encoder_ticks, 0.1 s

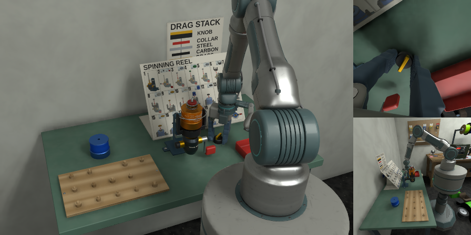R joints -3 52 107 0 20 -155, 547 29 13, 0 0 -100, -37 -93 0, 36. Torso joints 253. Base. Camera -631 266 836, 85 -4 -52, -3 -100 2
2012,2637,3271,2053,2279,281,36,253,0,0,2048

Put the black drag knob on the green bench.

2011,2636,3274,2050,2272,286,49,253,0,0,2048
